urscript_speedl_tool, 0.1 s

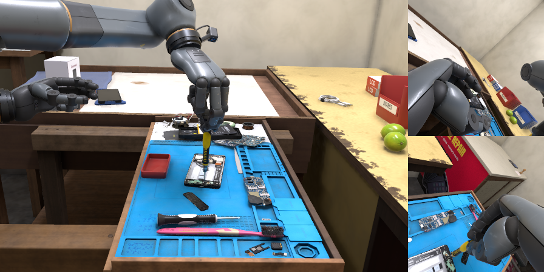R 15 224 655, 2 100 -8, 53 -8 -84, 4, tips 16 35 123, 24 55 125, 6 56 124, -14 43 56. L -231 203 742, 100 6 -6, -6 5 -100, 42, tips 17 -17 124, 26 -76 124, 6 -75 124, -13 -41 66. Camera 353, 1 36 93, 100 -3 0

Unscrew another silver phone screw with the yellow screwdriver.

speedl(in_tool([-0.002, -0.004, 0.000, -0.04, 0.08, -0.75]), a=5) # right
rq_move(255) # right
set_thumb([0.000, 0.000, 0.000]) # right
set_index([0.000, 0.000, 0.000]) # right
set_middle([0.000, 0.000, 0.000]) # right
set_ring([0.000, 0.000, 0.000]) # right
speedl(in_tool([0.000, 0.000, 0.000, 0.00, 0.00, 0.00]), a=5) # left
rq_move(144) # left
set_thumb([0.000, 0.000, 0.000]) # left
set_index([0.000, 0.000, 0.000]) # left
set_middle([0.000, 0.000, 0.000]) # left
set_ring([0.000, 0.000, 0.000]) # left
